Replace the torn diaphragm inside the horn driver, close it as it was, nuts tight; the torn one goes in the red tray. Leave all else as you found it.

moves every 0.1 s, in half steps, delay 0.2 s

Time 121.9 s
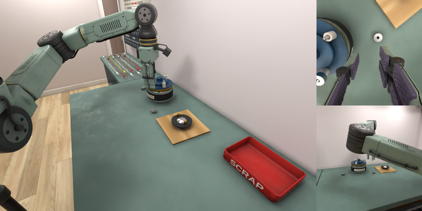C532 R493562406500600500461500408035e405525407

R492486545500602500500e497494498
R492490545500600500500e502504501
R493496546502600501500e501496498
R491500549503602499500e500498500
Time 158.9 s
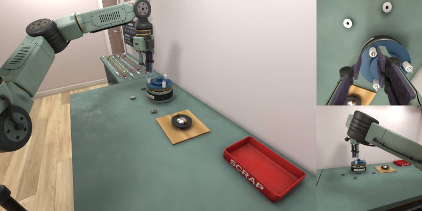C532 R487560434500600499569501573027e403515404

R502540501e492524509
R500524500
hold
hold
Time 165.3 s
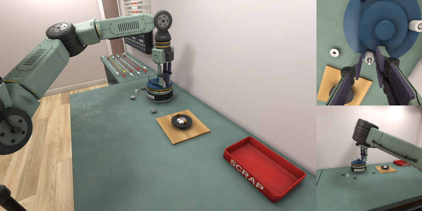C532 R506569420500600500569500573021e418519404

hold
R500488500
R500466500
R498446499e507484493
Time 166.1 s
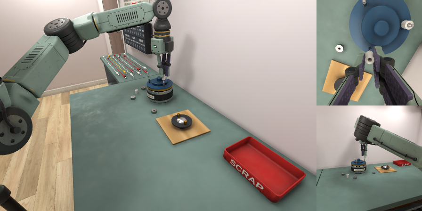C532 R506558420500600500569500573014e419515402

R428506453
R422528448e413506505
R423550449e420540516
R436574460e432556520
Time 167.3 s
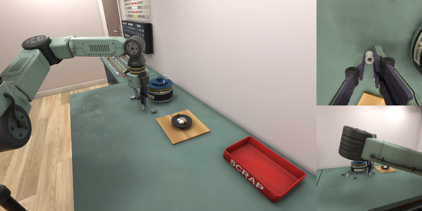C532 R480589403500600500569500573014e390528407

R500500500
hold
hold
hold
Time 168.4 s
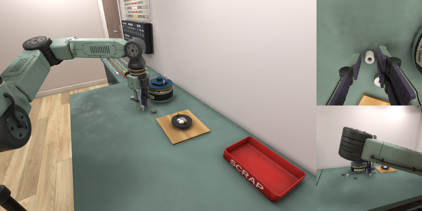C532 R480588403500600500569500573028e390528407

R520400528e529466493
R533412544
R546434561
R556454575
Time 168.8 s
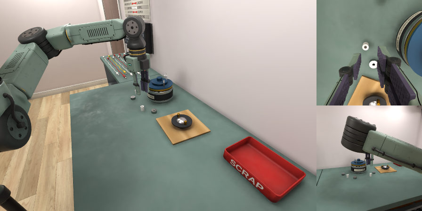C532 R482569406500600500569500573028e393521405

R561476586
R565490591
R564498588
R562502584
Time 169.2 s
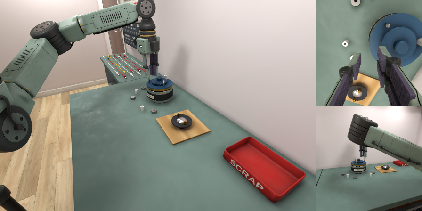C532 R492558419500600499569501573028e407517404

R551510572
R541520558
R524532533
R511544517
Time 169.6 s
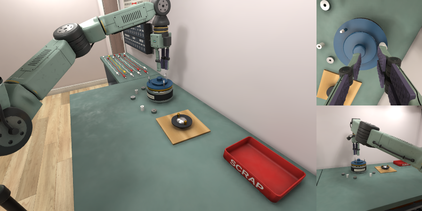C532 R506558438500600499569501573028e427520403

R503548507
R501540503
R502524501
hold
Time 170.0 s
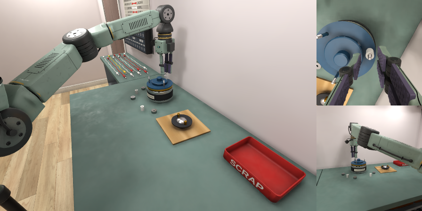C532 R509566443500600499569500573028e430524403

hold
hold
R500500500500500500481
hold
hold
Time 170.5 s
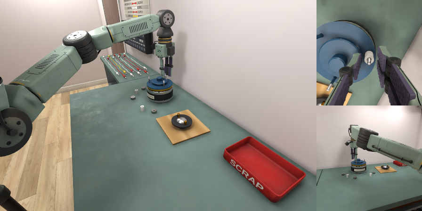C532 R509569443500600500569500573028e430526404

hold
hold
hold
R500486500
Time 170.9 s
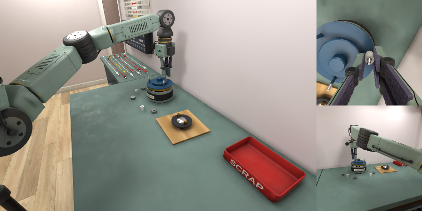C532 R509569443500600500569500573014e430526404

R500464500
R498444499
R495436497
R481444485
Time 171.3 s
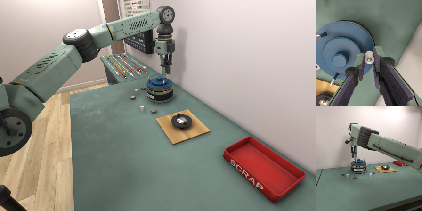C532 R509564443500600500569500573014e431524403

R461464469
R439486455
R421496443e391492516
R411502436
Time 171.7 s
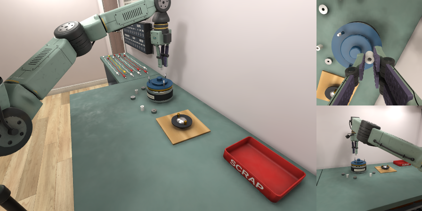C532 R503554439500600501569499573014e426518402

R407508431
R410524433
R417544440
R432568450
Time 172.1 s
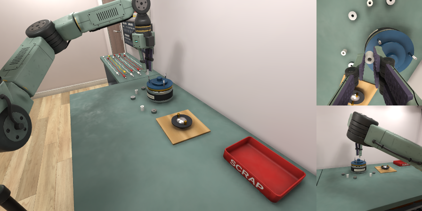C532 R484555425501600501569499573014e402516404

R449590461
R469604477e458552508
R485610490
R495596497
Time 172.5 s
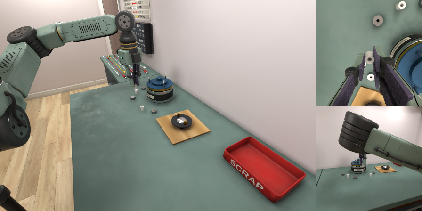C532 R471571416500600500569500573014e384521403

R498572499
R500540500
R500518500
R502504501500500500514
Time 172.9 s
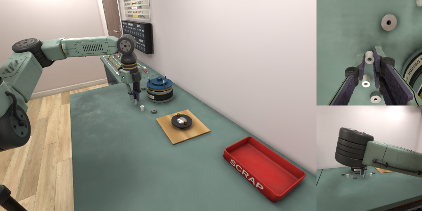C532 R470589415500600500569500573014e380530405

R500500500
hold
hold
hold
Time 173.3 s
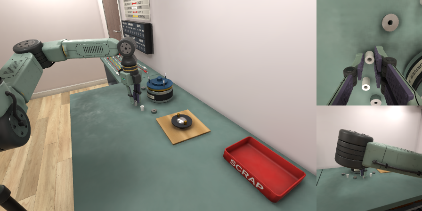C532 R470590415500600500569500573021e381531406

hold
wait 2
R500478500
R502450501500500500514
R505422503
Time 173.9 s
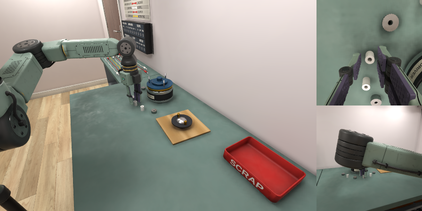C532 R470590415500600500569500573028e380531406

R511410505
R524406514
R539412524e550468500
R560428533
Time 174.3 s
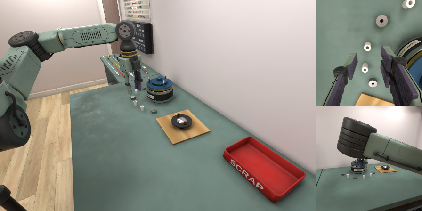C532 R472573416500600500569500573042e382524404

R575448542
R585470549
R587488550
R577504544
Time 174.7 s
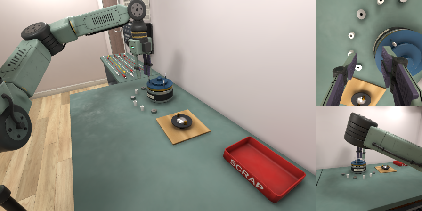C532 R485559423500600499569501573042e397518404

R559514534
R533528522
R517540514
R506544506
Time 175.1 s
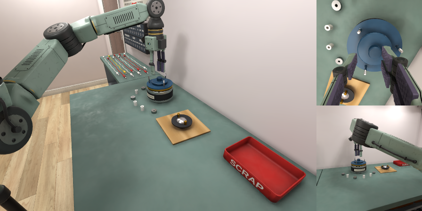C532 R500559431499600499569501573042e416519404

R502538501
R500524500
hold
hold
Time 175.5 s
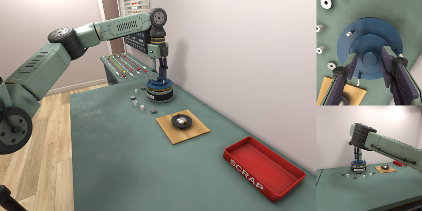C532 R501568432500600500569501573042e417523406

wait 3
R500504500
R500508500
R499510502
R500510500
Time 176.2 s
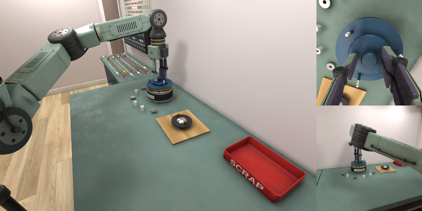C532 R501568433500600500569500573042e416523406

R500510500
R500500500
hold
hold
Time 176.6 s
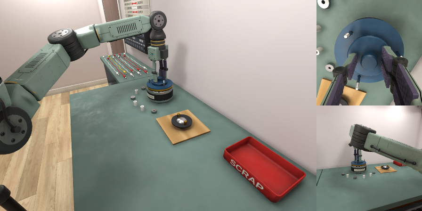C532 R501569433500600500569500573042e416524406

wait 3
R500498500501502498492
R500496500501502498477
R500496500500500500500
hold
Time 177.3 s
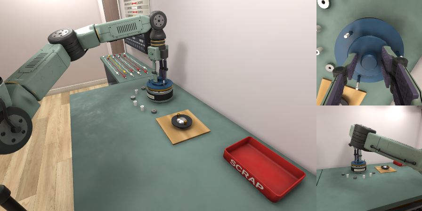C532 R501569433500600500569500572042e416524406

hold
hold
hold
R500498500
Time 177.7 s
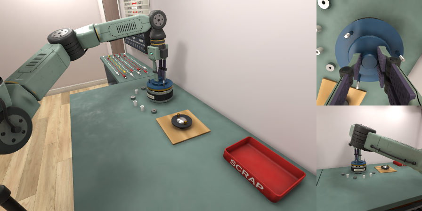C532 R501569433500600500569500572027e416523406

R500478500
R500456500
R499438497
R496434499
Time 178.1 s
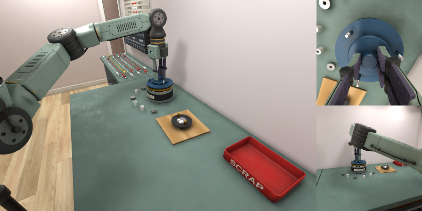C532 R501568433500600500569500572027e416523406

R476446503
R455464506
R429482513
R411494515
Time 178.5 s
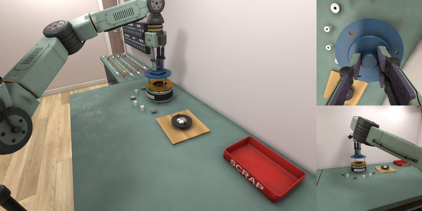C532 R498554433500600500569500572027e417517403

R398498516
R394498516
R392500515
R392502515
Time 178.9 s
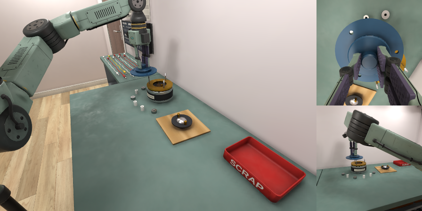C532 R479553436501600500569499572027e400516404

R392508517
R395518517e417522484
R406538515
R417560512
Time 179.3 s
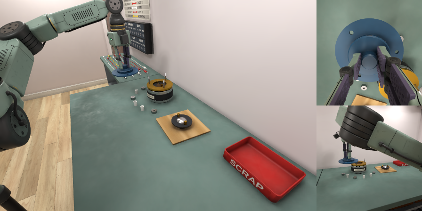C532 R456554440501600500569499572027e380517400

R437580509
R458592506
R478598505
R489598502
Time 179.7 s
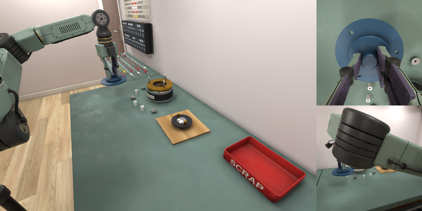C532 R441566442501600500569499572027e364524397

R497578501
R500550500
R500522500
R501506498500500500517
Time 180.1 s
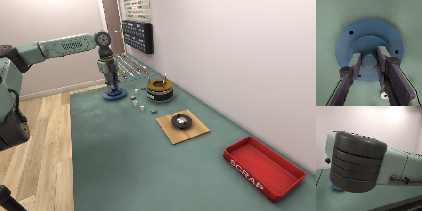C532 R438587443500600500569500572027e360534397

hold
R500502500
hold
hold
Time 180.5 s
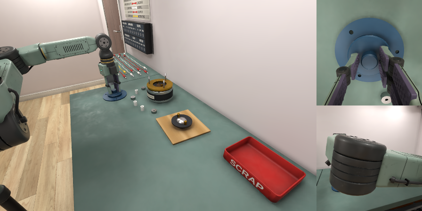C532 R438589443500600500569500572038e360535398

hold
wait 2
R500476500
R503450499500500500493
R510422499
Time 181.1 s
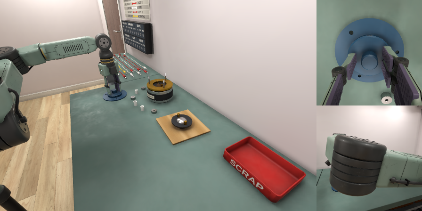C532 R438589443500600500569500572044e360535398

R518408498e525460502
R535410497500504500500
R554418498500508500500
R576434498500510500500
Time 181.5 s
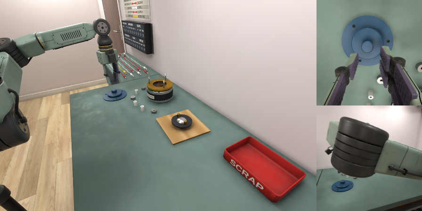C532 R441572442500600500569500572037e363528397

R592452496500512500500
R601474495500514500500
R603490494502514501500
R604498495502514501500
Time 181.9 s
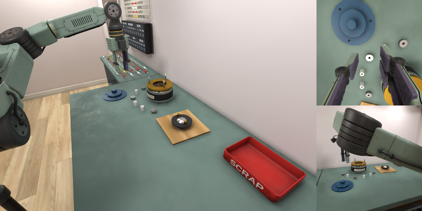C532 R458559441500600500575500566037e377521401

R606500496501514498500
R604500495501514498500
R607500494501512498500
R606500496501512498500
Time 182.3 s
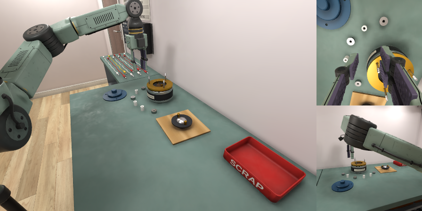C532 R480558440500600500581500558037e397519405

R603500496501512498500
R587502495503510499500
R574504496503506499500
R550514500501504498500
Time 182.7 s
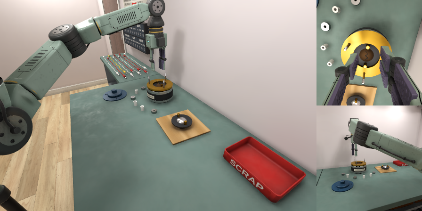C532 R502558439500600500586500550037e419520404

R532520499
R514516500500502500500
hold
hold
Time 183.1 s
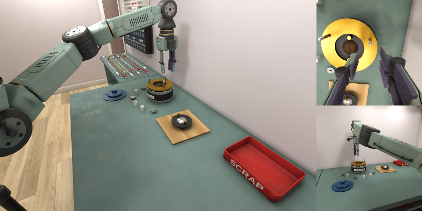C532 R511560438500600500588500548037e432522402

hold
hold
R499518502
R501536503
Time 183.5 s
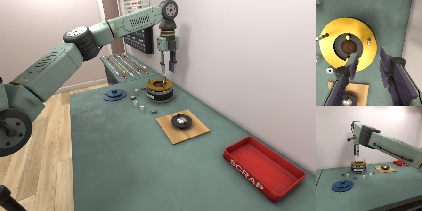C532 R512561438500600500588500548037e433522402

R501548503
R500548500
R500546500
R500538500
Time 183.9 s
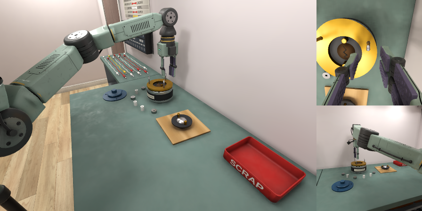C532 R512567439500600500588500548037e431525403

R500522500
hold
hold
R500500500500500500485
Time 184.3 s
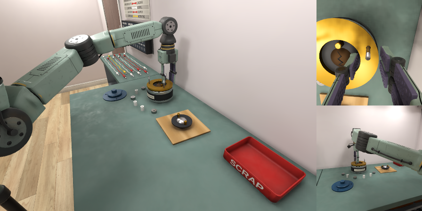C532 R512575439500600500588500548037e430529405

R500500500
hold
hold
hold
hold
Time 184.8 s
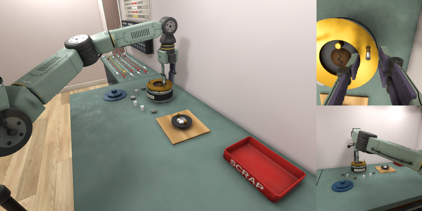C532 R512575439500600500588500548033e430529405

hold
hold
R500476500
R500452500
R500432500
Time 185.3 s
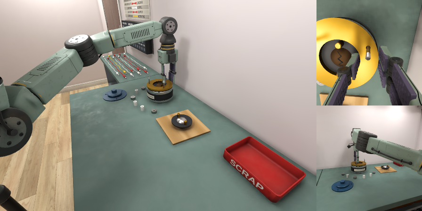C532 R512575439500600500588500548032e430529405

R498432496
R492440483
R484452466
R472472438
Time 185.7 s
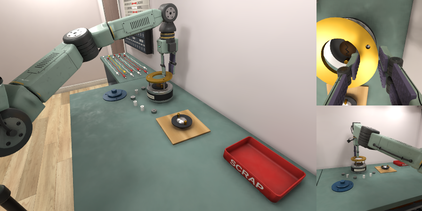C532 R512564439500600500588500548032e432523402

R456490414e435492512
R438508409e428498515
R436514405e427494509
R453508419496496502500e445494504
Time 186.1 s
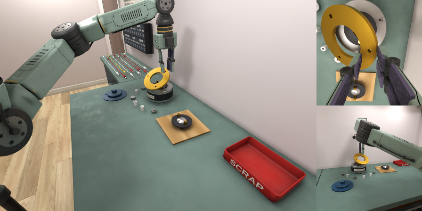C532 R510556426503600502589497545026e423518403

R479502455
R496502485
hold
R500500500500500500500
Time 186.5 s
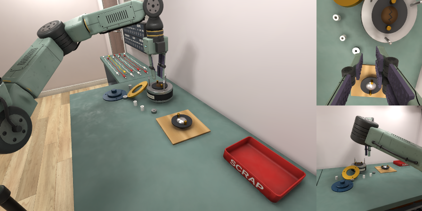C532 R499557411500600501588499548022e411517404

hold
hold
hold
hold
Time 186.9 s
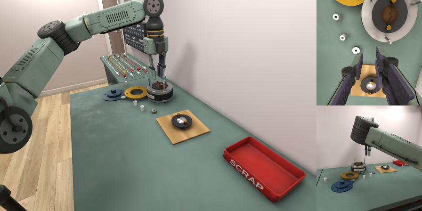C532 R499557411500600501588499548022e411517404

hold
hold
R483500515500530500521
R465500532499562502500
R454500541497582501500
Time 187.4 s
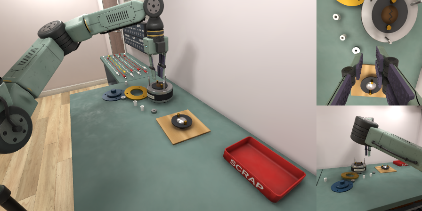C532 R499557411500600501588499548022e412517404

R454500541499594502500
R456500538500598500500
R460500536500602500500e468504501
R461502534502600501500e469500499
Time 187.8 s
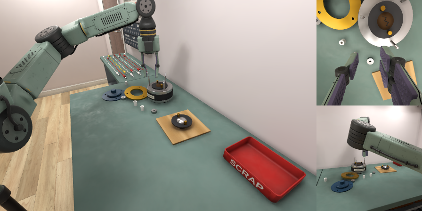C532 R492557418500600500600500504037e405522406

R461500534502602501500e473492497
R463500533501602503500e474494495
R465500532501602503500e479500498
R466500530501600503500e478500497
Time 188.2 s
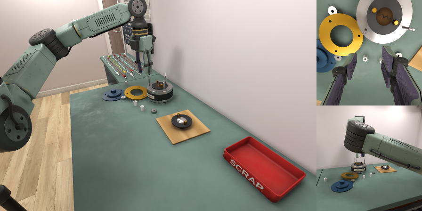C532 R483557425500600500576500435043e398523406

R466500530501602503500e474496495
R466500530502600504500e479502498
R466500530502600504500e481506500
R465504532501602506500e480494494
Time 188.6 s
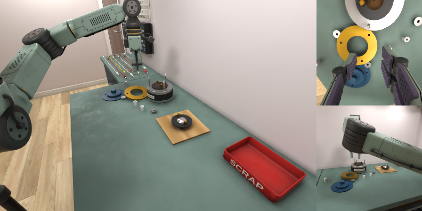C532 R475557433499600501503501400043e393522406

R465510532500602507500e482496495
R468516529499602509500
R471526526501600510500e486504500
R476538522501600513500e483498496
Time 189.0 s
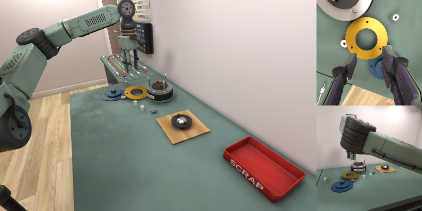C532 R467558439497600504434501425043e389522405

R479544517502600516500
R487554513499600516500
R492560509496598517500
R495558504496584514500
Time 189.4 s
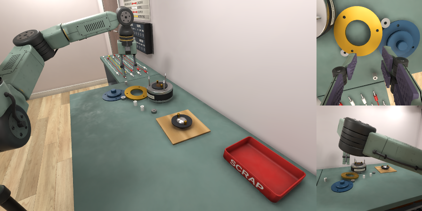C532 R462565444492599508401493488043e386524405

R498544503494562508500
R499526502497536505500
hold
hold
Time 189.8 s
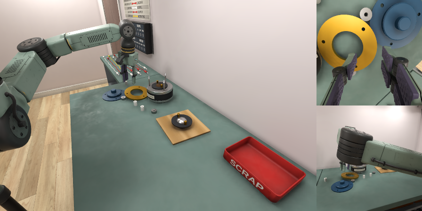C532 R461577446488599511413484547043e385530406

hold
R500500500
R500502500
R496514502498500499500
R494526506
